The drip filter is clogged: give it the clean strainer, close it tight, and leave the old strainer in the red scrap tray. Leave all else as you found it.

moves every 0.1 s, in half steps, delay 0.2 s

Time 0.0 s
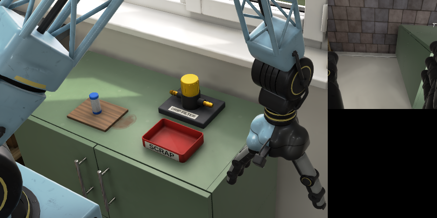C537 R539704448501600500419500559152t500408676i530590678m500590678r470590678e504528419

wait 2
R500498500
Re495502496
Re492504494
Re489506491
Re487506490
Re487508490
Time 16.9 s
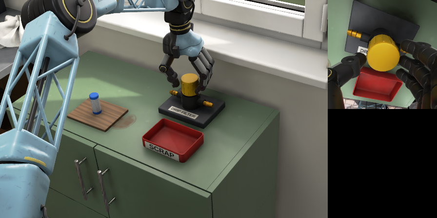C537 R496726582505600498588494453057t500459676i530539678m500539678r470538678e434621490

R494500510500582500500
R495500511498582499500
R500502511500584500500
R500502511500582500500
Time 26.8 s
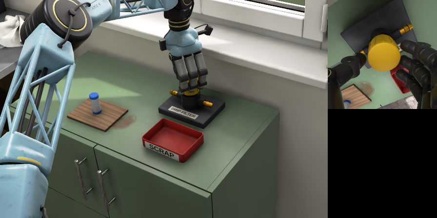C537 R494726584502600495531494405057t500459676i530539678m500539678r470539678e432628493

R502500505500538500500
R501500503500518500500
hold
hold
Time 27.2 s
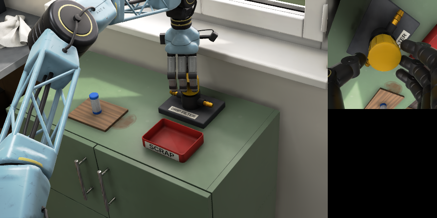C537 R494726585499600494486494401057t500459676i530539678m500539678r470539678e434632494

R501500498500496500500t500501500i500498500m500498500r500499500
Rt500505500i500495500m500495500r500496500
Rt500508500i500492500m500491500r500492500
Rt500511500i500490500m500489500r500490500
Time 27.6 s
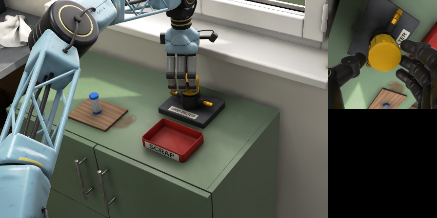C537 R494726585499600494485494401056t500459676i530538678m500538678r470538678e434632494

Rt500512500i500489500m500500499r500489500
Rt500512500i500500499m500501499r500489500
R501500503500498500500t500501499i500498499m500497499r500493500
Rt500509496i500491497m500489498r500499499
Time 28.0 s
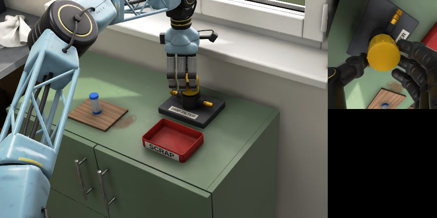C537 R494726585499600494485494401043t500468676i530531679m500534679r470528678e434632494

Rt500519493i500483496m500483497r500496498
R500500500t500527489i500480495m500480495r500492496
Rm500481495
R501498498500498500500t500526490
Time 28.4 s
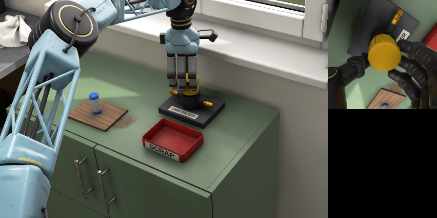C537 R494726585499600494486494401041t500470676i530532678m500534678r470522677e434633494

R500498496502482501500t500524491r500499500
R500498494502464501500t500518494i500485497m500485497r500503502e489492500
R501498492500442500500t500521493i500483496m500483496r500502501
R502498490500424500500t500525491i500482495m500482496r500499500
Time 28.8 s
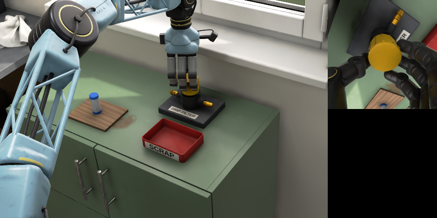C537 R494726585499600494491494401040t500471675i530532678m500534678r470515674e434632494

R504498486502416501500t500526490i500480495m500481495r500497499
R505498487502416501500
R507498488500416500500m500481495
R511498489500416500500
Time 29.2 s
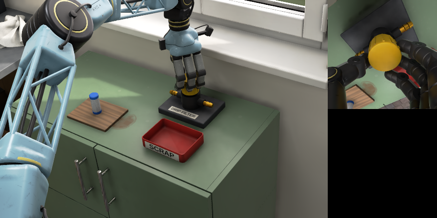C537 R494726583502600495541494409040t500470675i530532678m500534678r470515675e432628493

R513498490502416501500e504472491
R515498491502416501500e508472490
R516498494500416500500
R517498496500418500500
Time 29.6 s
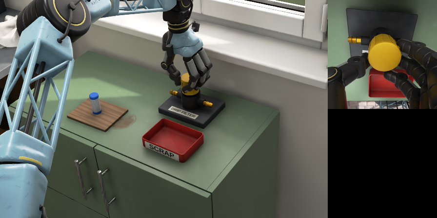C537 R495726581505600497587494451040t500470675i530531678m500534678r470514674e432622491

R517498496500418500500
R518498499502416501500
R517498501501414503500
R518498503499412502500
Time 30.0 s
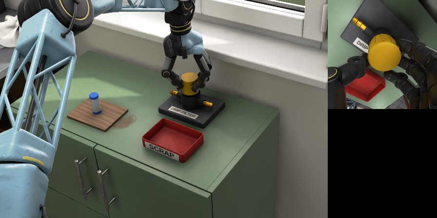C537 R497726581507600501599493511040t500470675i530531678m500533678r470514674e435616488

R517498507500412500500
R516498509500414500500e536498491
R513498510500414500500e537502494
R512498512500412500500e542502492
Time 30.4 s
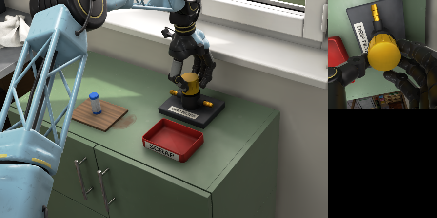C537 R500726581504600505566494575040t500470676i530531679m500533678r470514674e445612485

R511498511501412503500e544506492
R508498512501414503500
R505498513500412500500
R505498515500410500500
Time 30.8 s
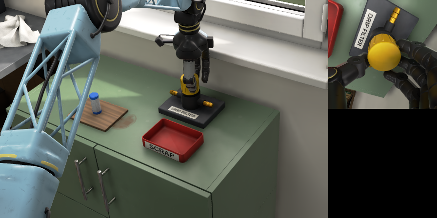C537 R501725583500600506506494600040t500470675i530531679m500533678r470514674e453613484

R501498513500408500500
R498498514500408500500
R496496514502408501500
R495496511502408501500
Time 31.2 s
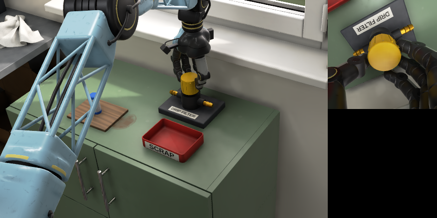C537 R501725585497600505450494586040t500470675i530531679m500533678r470514674e459615483

R492496510500408500500
R490496509500408500500
R491496505500416500500
R492496503502436501500e501510503
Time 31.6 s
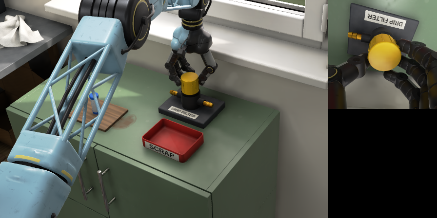C537 R499725587494600502406494535040t500470675i530531679m500533678r470514674e465620483

R495496502502458501500
R497496501500480500500
hold
hold
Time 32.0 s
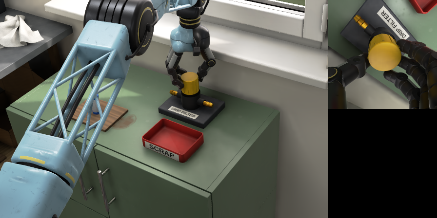C537 R498725588494600499401494486040t500470675i530531679m500533678r470514674e466623483

Rt500516495i500488497m500489498
R499496502500502500500t500503499i500498500m500498500
Rt500499500i500501500m500501500r500501500
R499498502501502498500
Rt500500499r500502500
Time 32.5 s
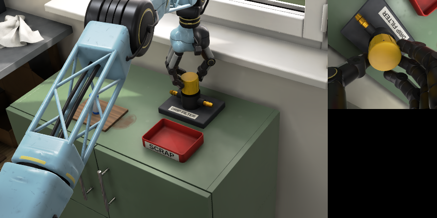C537 R498725588493600499401493484041t500470676i530532679m500534679r470514674e466624484

Rt500499500i500500499m500501500r500502500
Rt500496500i500503500m500504500r500505501
R501500498500504500500t500492500i500507499m500507499r500514502
R503500499502518501500t500491500i500508499m500507499r500520503
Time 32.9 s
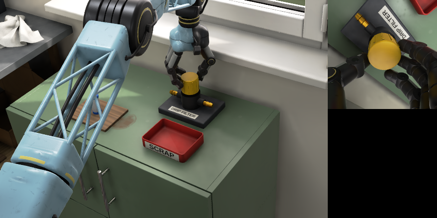C537 R497725588494600499401494485044t500468676i530534679m500535679r470515674e466623484

R505500498503536499500t500494500i500504499m500503499r500517502
R508498497508562497500i500499500r500511502
R509498495510582496500i500498500m500498500
R510496491517590496500m500498500
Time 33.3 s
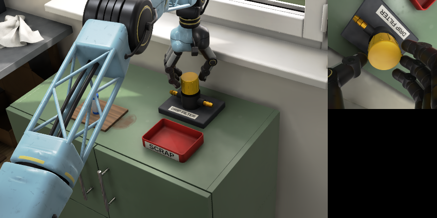C537 R498725588495600502400495504059t500460676i530541678m500542678r470535677e465619482

R508498490519592497500m500498500r500501500
R505496487518592499500
R505498487516592502500e448458496
R505500489514592508500e447474502
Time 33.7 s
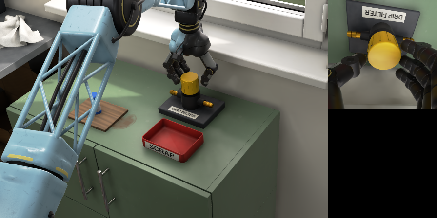C537 R500725587502599515424492565057t500459676i530539678m500540678r470538678e457606479

R503500488511590511500
R501502487508590512500
R498502488508590512500
R496502490508592512500
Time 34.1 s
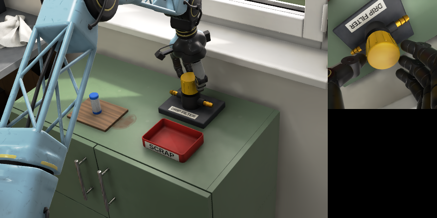C537 R501725585508598521474482595057t500459676i530539678m500540678r470538678e449603479

R496502490508592512500
R495502491503588514500
R492502492498586514500
R493502495494584515500e468542526
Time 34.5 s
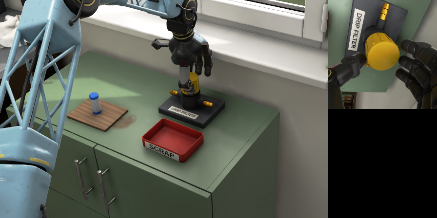C537 R501725582512597520542477588057t500459676i530539678m500540678r470539678e440603481

R493500497491582516500e477548525
R492500499490580513500e480554527
R492500499491580511500e484552524
R488500502492580508500
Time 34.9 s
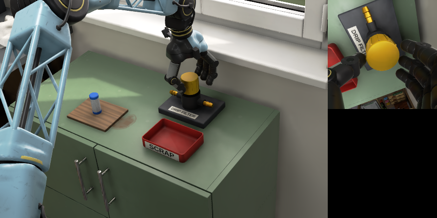C537 R499725581510599510588487546057t500459676i530539678m500540678r470539678e433611486

R490500502496582505500
R492500503497584501500
R490500504500584500500
R491500507500582500500
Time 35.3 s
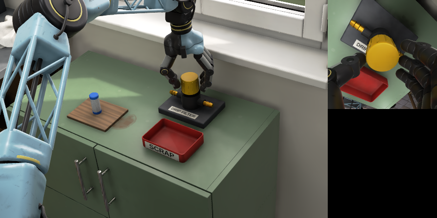C537 R497725581506600500599494488057t500459676i530539678m500540678r470539678e430620490

R493502506500584500500
R494500508500584500500e498532510
R494500508500584500500e502534512
R496500509500584500500e507530509
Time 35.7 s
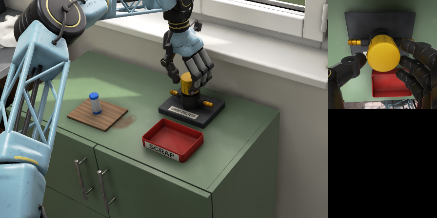C537 R495725582504600496568494427057t500459676i530539678m500540678r470539678e429628493

R501500509500574500500e510526506
R501500507500558500500
R500500504500536500500
hold
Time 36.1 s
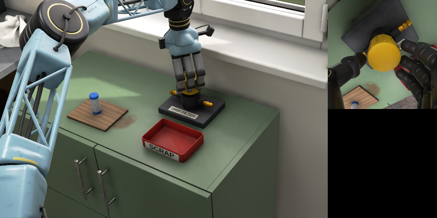C537 R494725584502600494522494403057t500459676i530539678m500540678r470539678e430632494

R500500500
R500500500500500500500
hold
hold
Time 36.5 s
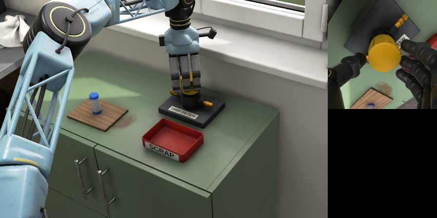C537 R494726585501600494506494400057t500459676i530539678m500540678r470539678e430634494

Rt500503500i500496500m500497500r500497500
R500498500500498500500t500507500i500493500m500494500r500493500
Rt500510500i500490500m500491500r500490500
Rt500511500i500489500m500489500r500489500
Rt500511500i500498500m500501500r500489500
Rt500499500i500501500r500489500
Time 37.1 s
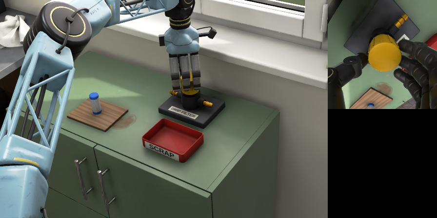C537 R494725585501600494506494400047t500465676i530533678m500535678r470532678e431634494

Rt500509497i500493498m500493498r500498499
Rt500519493i500485496m500485497r500496497
Rt500527490i500481495m500482496r500493496
Rt500526490
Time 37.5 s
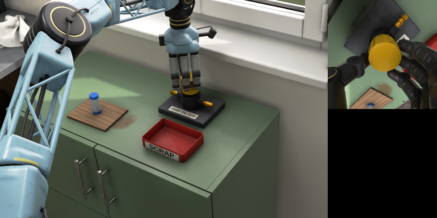C537 R494725585501600494506494400043t500469676i530532678m500535678r470521677e431634494

Rt500526490i500481495m500482496r500494498
R501500498500496500500
R502500496502482501500
R500500494501464503500
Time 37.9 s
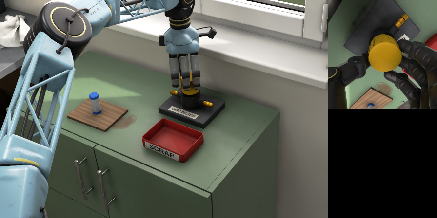C537 R494726585501600494507494400040t500471675i530532678m500534678r470514674e431634494

R502500490499438502500e512462488
R505500487500418500500e528436479
R508500486502412501500e541430474
R509498489502414501500e538444477
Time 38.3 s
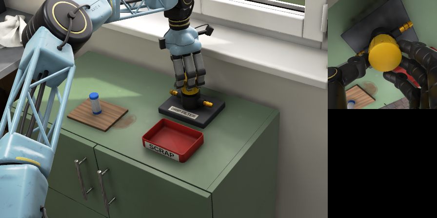C537 R494726583502600494540494409040t500471675i530532678m500534678r470513674e431630493

R511498489500414500500
R513498490500414500500
R514498493501412503500
R518498494501412503500
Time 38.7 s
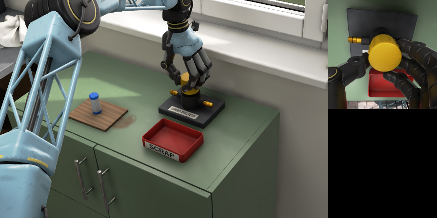C537 R495725581506600497591493459040t500471675i530531678m500534678r470513674e438617488

R517498496502412501500
R518498499500412500500
R517498501500412500500
R517498505501414503500
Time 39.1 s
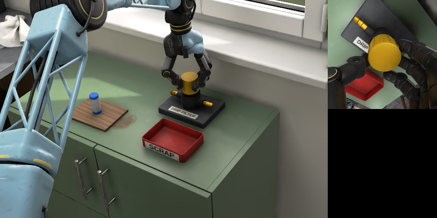C537 R497725581506600501597494523040t500470675i530531678m500533678r470513674e444612485

R517498507501414503500
R516498509500412500500
R515498511500412500500
R512498512501412503500
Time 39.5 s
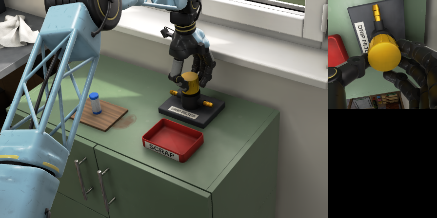C537 R499725581504600504569494572040t500470675i530531678m500533678r470513674e451610483

R510498513501412503500
R509498515502412501500
R506498516500412500500
R505496515500414500500
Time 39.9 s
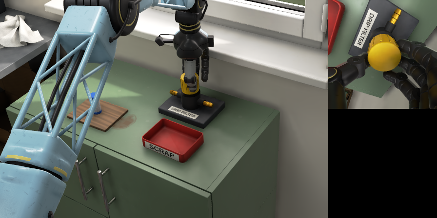C537 R501725583500600506510494599040t500470675i530531678m500533678r470513674e460611480

R502496516502414501500
R498496514502412501500e523524503
R496496514500412500500
R495496513500412500500
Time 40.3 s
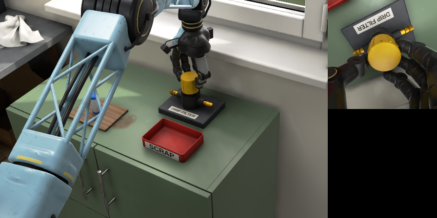C537 R501725585497600505448494585040t500470675i530531678m500533678r470513674e467615480

R494498510499412502500
R491498507501412503500
R490496504502414501500
R490492502500426500500
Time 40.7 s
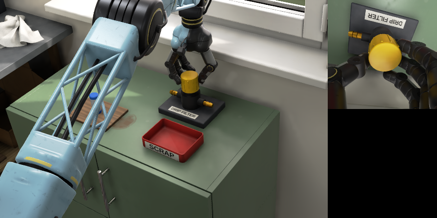C537 R499724588494600502404493527040t500470675i530531679m500533678r470513674e472622481

R493492501500444500500
R496496500500468500500
R499498497500488500500
hold
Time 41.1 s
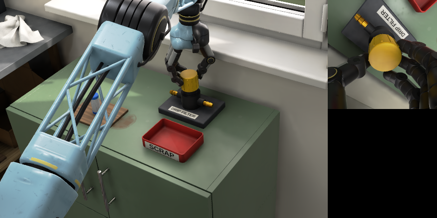C537 R498723588494600499401494485040t500471675i530531679m500533678r470513674e473624481

hold
R500480500
R497460501500502500500
R487442501500512500500
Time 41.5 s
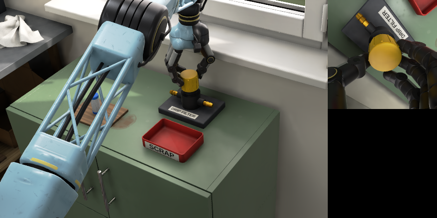C537 R497723588494600499402494484040t500471675i530531679m500533678r470513674e473624481

R466440503500524500500
R428460507500542500500
R394486510500558500500
R376508511498566499500
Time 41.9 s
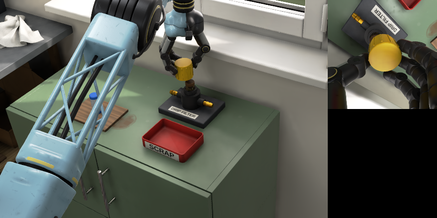C537 R492711589494600500400494497040t500471675i530531679m500533678r470513674e470618479

R381524511498566499500
R407560509500566500500
R441594506500566500500
R473610502500566500500
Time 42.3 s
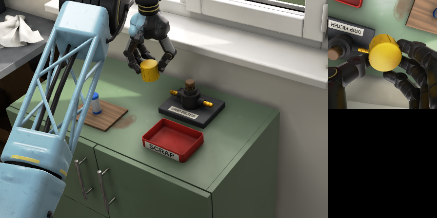C537 R467715591495600503410494543040t500471675i530531679m500533678r470513674e457609481

R491604501500562500500
R501582498502548501500
R503562499502534501500
R503540499
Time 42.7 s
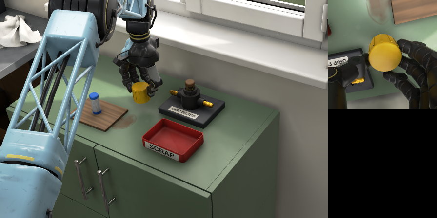C537 R462737592496600504439494579040t500471675i530531679m500533678r470513674e449615486

R499528497500504500500
R500512500
hold
R500502500
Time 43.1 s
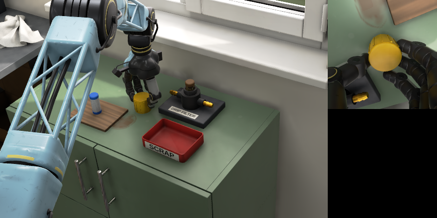C537 R462745592496600505448494585040t500471675i530531679m500533678r470513674e448620488

hold
Rt500519493i500485496m500486496
Rt500507498i500495499m500495499
Rt500499500i500501500m500500501
R500500500m500501500r500501500
Rr500502500
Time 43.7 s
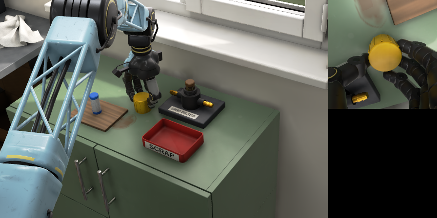C537 R462745592496600505448494585041t500470675i530532679m500534678r470513674e448620488

Rt500499500i500501500m500501500
R500496500t500498500i500503500m500503500r500504501
R500476500t500493500i500506500m500507500r500511502
R501450498t500490500i500508499m500508499r500519503
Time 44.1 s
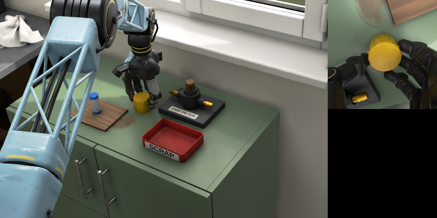C537 R462745592496600505448494585045t500468675i530534679m500536679r470514674e448620488

R501418498500496500500t500493500i500504499m500504499r500519503e490454483
R505400498500488500500i500500499m500500499r500514502
R526388495500470500500m500498500
R557392489500454500500i500499500m500497500
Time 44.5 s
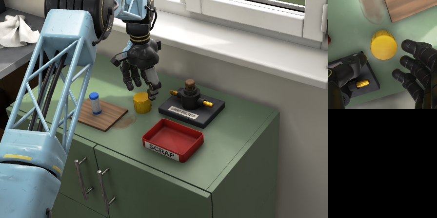C537 R462729591496600505445493583059t500460676i530540678m500542678r470535677e447611484

R592424482500446500500
R614462476499444502500
R618490475497444501500r500501500
R606500479499444502500
